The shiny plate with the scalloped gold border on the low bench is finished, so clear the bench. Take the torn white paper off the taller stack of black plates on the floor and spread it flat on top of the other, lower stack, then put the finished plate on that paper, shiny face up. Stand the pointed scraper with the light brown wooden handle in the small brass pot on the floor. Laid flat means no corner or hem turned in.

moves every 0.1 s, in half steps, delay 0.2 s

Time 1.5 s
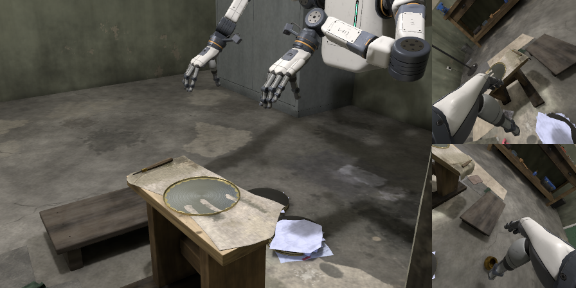C523 R486605638501600501414501449096t515488623i521606624m504606625r487607622l472604602e539516694 L540587538500600499586500552096t515512623i521394624m504394625r487393622l472396602e608554502

R500538500e500540500 L500538500e500538500
R500536500e500536500 L500536500e500538500
R500538500e500538500 L500538500e500538500
R500538500e500538500 L500538500e500538500
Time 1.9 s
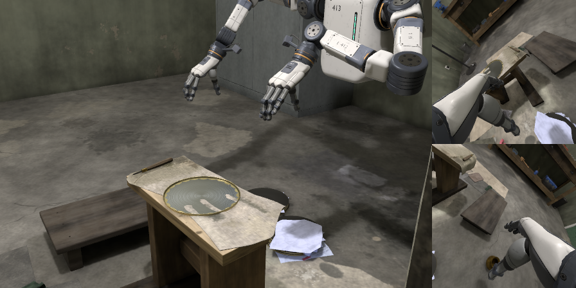C523 R486613638501600501414501449096t515488623i521606624m504606625r487607622l472604602e539524694 L540596538500600500586500552096t515512623i521394624m504394625r487393622l472396602e608562502

R500538500e500538500 L500538500e500538500
R500538500e500538500 L500538500e500538500
R500538500e500538500 L500538500e500538500
R500538500e500538500 L500538500e500538500
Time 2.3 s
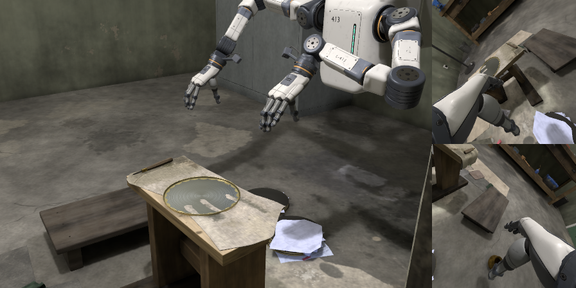C523 R486621638501600501414501449096t515488623i521606624m504606625r487607622l472604602e539532694 L540604538500600500586500552096t515512623i521394624m504394625r487393622l472396602e608570502

R498536499e500536500 L500536500e500538500
R498536499e498534499 L500536500e498536499
R500536500e501534498 L500536500e498538499
R500530500e502526496 L500530500e496536498
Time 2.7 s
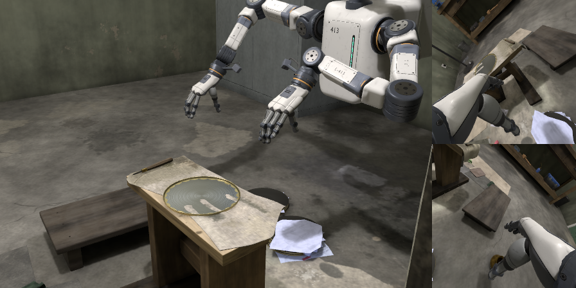C523 R486630638501600501414501449096t515488623i521606624m504606625r487607622l472604602e539541694 L540612538500600500586500552096t515512623i521394624m504394625r487393622l472396602e608579502

R500520500e499518497 L500520500e496528498
R501510498e502510501 L500510500
Re498504499
R500502500 L500502500
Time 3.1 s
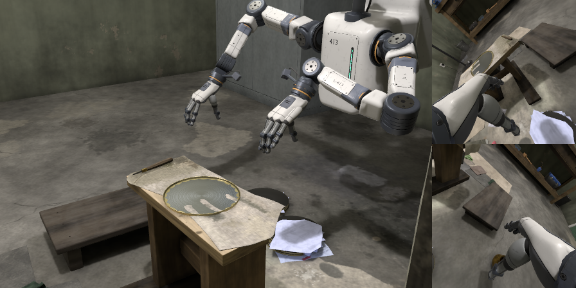C523 R486636638501600501414501449096t515488623i521606624m504606625r487607622l472604602e539547693 L540619538500600500586500552096t515512623i521394624m504394625r487393622l472396602e607586502

hold
hold
L505502496504498500500t500499500i500501500m500501500r500501500l500501500
L530500477521486502500t500489501i500512501m500512500r500512500l500509505
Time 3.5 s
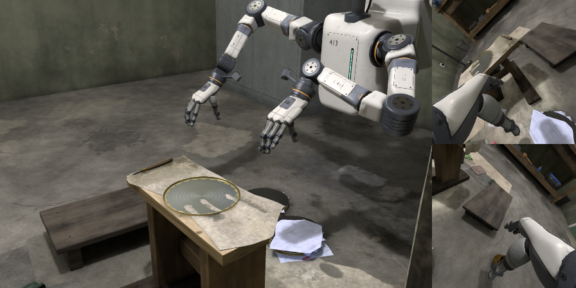C523 R486636638501600501414501449096t515488623i521606624m504606625r487607622l472604602e539547693 L540619538500600500586500552096t515512623i521394624m504394625r487393622l472396602e607586502

L556502457538472504500i500513501l500508504
L565516452546466503500t500485501i500513501m500512500r500512500
L561530455547466500500t500487500i500512500m500512500r500512500l501510504
L557546459548464498500t500487500i500511500m500512500r500512500l500513502
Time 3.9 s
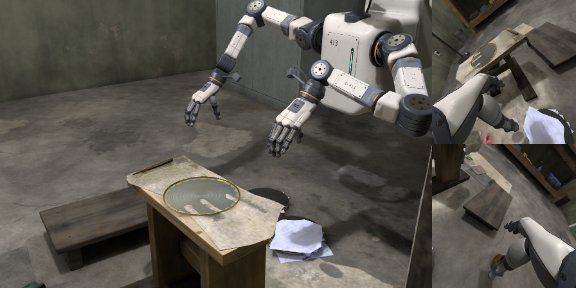C523 R486636638501600501414501449096t515488623i521606624m504606625r487607622l472604602e539547693 L546619534498599515580493560084t515503624i521405625m504403625r488403622l472402606e619585499

L550558463545462496500t500488500i500510500m500512500r500512500l500513501
L547572466546462494500t500488500i500511500m500512500r500512500l500510500
L541582472545462492500t500490500i500512500m500512500r500512500l500510499
L537590476544462489500t500491500i500512500m500512500r500512500l500510500
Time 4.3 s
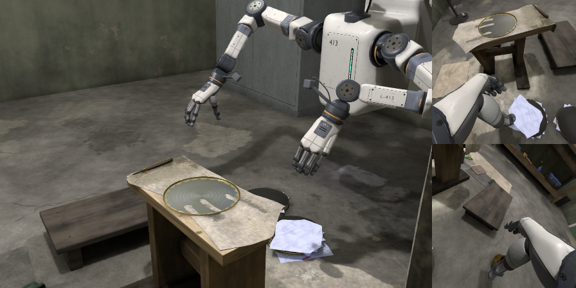C523 R486636638501600501414501449096t515488623i521606624m504606625r487607622l472604602e539547693 L559628526490588547561468573055t515488624i521418626m504417625r488417622l473418610e644578498

L532594478543462486500t500492500i500506500m500505500r500505500l500504500
L528600481540462483500t500497500i500504500m500505500r500505500l500504500
L525606486540462480500t500497500
L520606492540462480500t500497499i500504499e478550509
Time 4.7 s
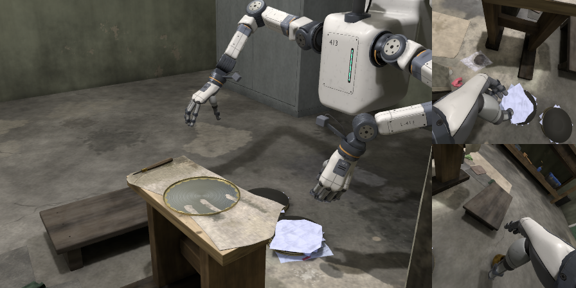C523 R486636638501600501414501449096t515488623i521606624m504606625r487607622l472604602e539547693 L567647520478569569536440571030t515476625i521432626m504431625r488431622l473429609e651577500

L516604495536462478500t501489497i500507498m500503499
L513604496536462474500t500499500i500499500m500501500
L512602499534464473500i500497501
L506596501525472477500i500496501m500499500
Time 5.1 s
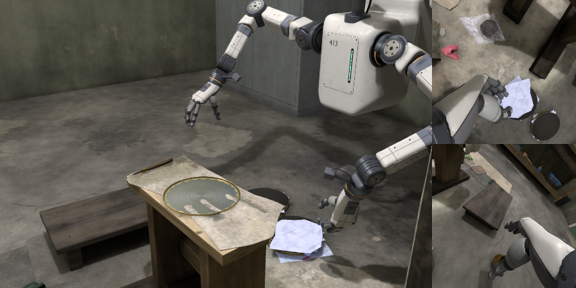C523 R486637638501600501414501449096t515488623i521606624m504606625r487607622l472604602e539547693 L571669518466551579506417556021t515471624i521436625m504434625r488433622l473431609e646588503

L501586503514482485500
L497578505506492492500
L497564505
L498536504498498499500
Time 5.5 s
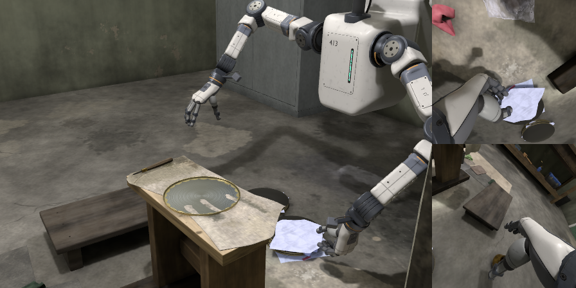C523 R486636638501600501414501449096t515488623i521606624m504606625r487607622l472604602e539547693 L572690519456540580482408536024t515473624i521434626m504434625r488433622l473431609e637603509

L500512500
hold
hold
hold
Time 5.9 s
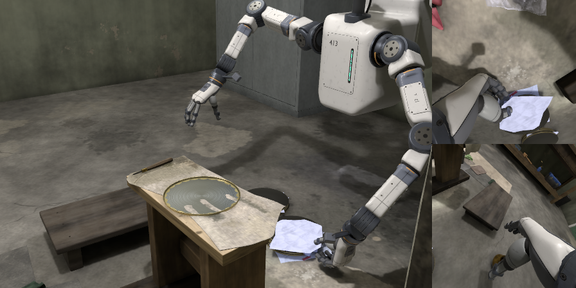C523 R486636638501600501414501449096t515488623i521606624m504606625r487607622l472604602e539547693 L572699520455540580480409535024t515473624i521433625m504434625r488433622l473431609e632608514

hold
L496518500
L490532502
L485528512
L483516520
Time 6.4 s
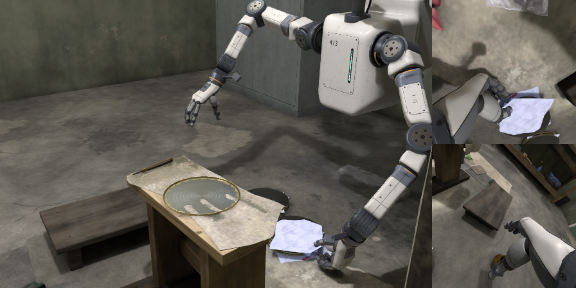C523 R486637638501600501414501449096t515488623i521606624m504606625r487607622l472604602e539547693 L572701520455541580480409535024t515473624i521434625m504434625r488433622l473431609e630609515

L483510525
L485504526
L486504531
L489502530m500498501
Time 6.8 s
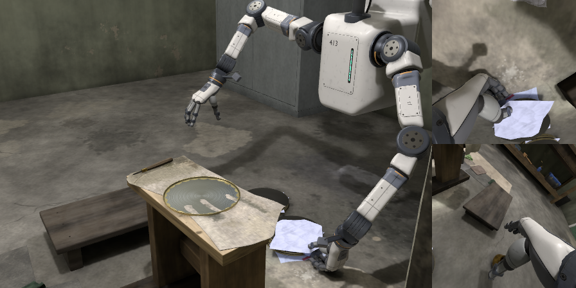C523 R486636638501600501414501449096t515488623i521606624m504606625r487607622l472604602e539547693 L568704523455542579480409536023t515473624i521433625m504435625r488433622l473431609e626612518

L493502523
hold
Lm500498500
hold
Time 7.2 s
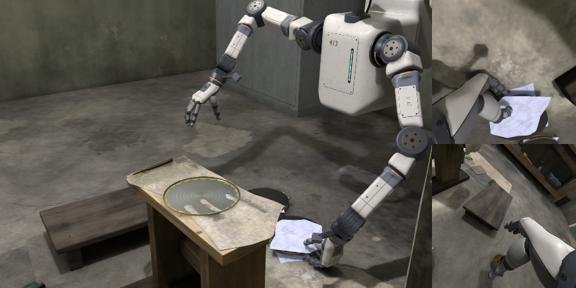C523 R486637638501600501414501449096t515488623i521606624m504606625r487607622l472604602e539547693 L566705527456542579480409537024t515473624i521434625m504434626r488433622l473431609e626613518

Lt500495500i500505500m500505500r500505500l500505500
hold
Lt500495500i500506500m500505500r500505500l500505500
Lt500496500i500506500m500506500r500505500l500505500
Lt500496500i500506500m500505500r500505500l500505500
Lt500496500i500506500m500505500r500505500l500505500
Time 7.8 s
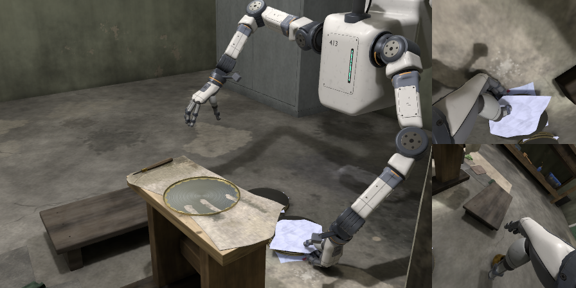C523 R486637638501600501414501449096t515488623i521606624m504606625r487607622l472604602e539547693 L566705528456541580480409536015t515468624i521438626m504439625r488438622l472436609e626613519

Lt500496500i500506500m500506500r500506500l500505500
Lt500496500i500506500m500506500r500506500l500505500
Lt500495500i500506499m500506500r500506500l500505500
Lt500495500i500506498m500506499r500506500l500505500
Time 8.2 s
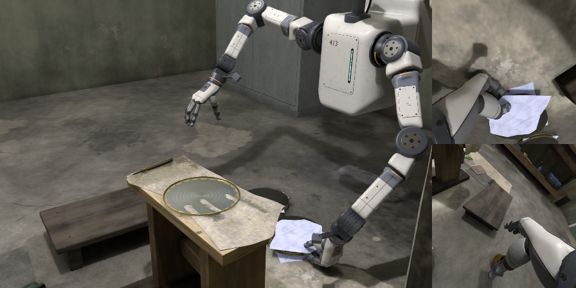C523 R486636638501600501414501449096t515488623i521606624m504606625r487607622l472604602e539547693 L566705528455541580480409536003t515464624i521445626m504445626r488444622l472442609e626613519

L500496500t500494499m500505499r500505500l500505500
L499478502502500501500m500503498l501504500
L498458504505502503500t500488496i499507498m501504498
L498444504511502505500t501483494i499510497m501505497e528472472
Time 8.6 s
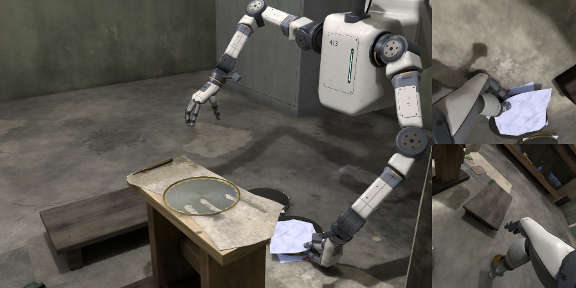C523 R486636638501600501414501449096t515488623i521606624m504606625r487607622l472604602e539547693 L566704528455541580480409535000t516463626i521449626m504450626r487452622l472448609e626613518

L497436505514500507500t501482493i499511496e529470474
L495428509518500509500m500506497e532472478
L494424512520500510500i498510496e531474480
L493418514518500509500
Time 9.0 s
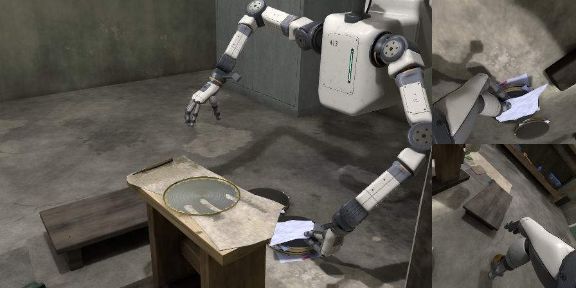C523 R486636638501600501414501449096t515488623i521606624m504606625r487607622l472604602e539547693 L565693529454534582484406529000t516462625i522450626m504450626r487453622l473451609e632608513

L492418516516500508500
L494426517511502505500
L494438515
L495462509
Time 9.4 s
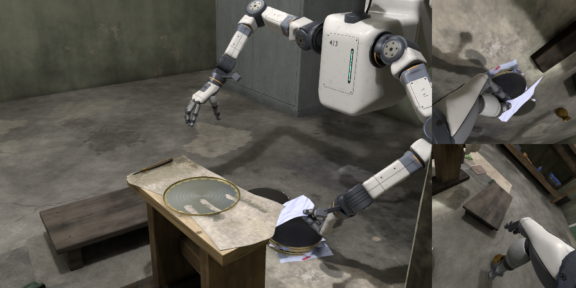C523 R486637638501600501414501449096t515488623i521606624m504606625r487607622l472604602e539547693 L563675532452520586490402517000t516463625i521450625m503450626r487453622l473451609e638601508

hold
hold
hold
hold
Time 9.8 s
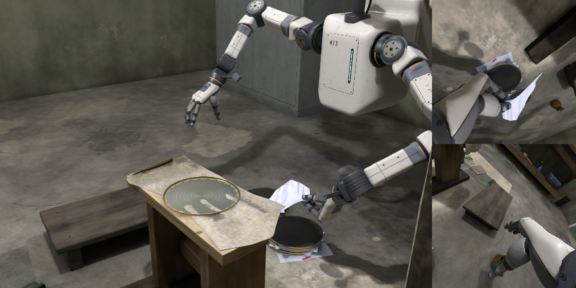C523 R486637638501600501414501449096t515488623i521606624m504606625r487607622l472604602e539547693 L563666535453518586491402515000t516462625i521451625m503451626r487453622l473451609e641597506

hold
hold
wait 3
L493500528
L486500558
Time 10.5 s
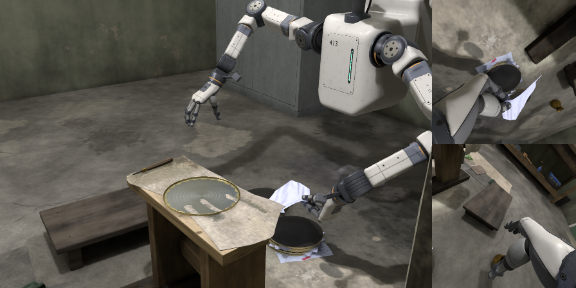C523 R486636638501600501414501449096t515488623i521606624m504606625r487607622l472604602e539547693 L563666535453517586491402515000t516462625i521451625m503451626r487453622l473451609e641597506

L485502573
L485504573
L482506579
L481508580
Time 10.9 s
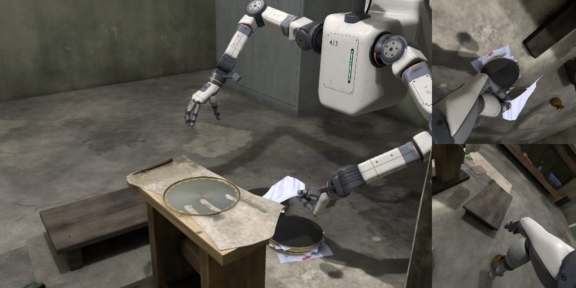C523 R486637638501600501414501449096t515488623i521606624m504606625r487607622l472604602e539547693 L560666545453517586491402515000t516462625i521451625m503451626r487453622l473451609e640599507

L479510584
L479512584
L479514584
L481516585e468532531
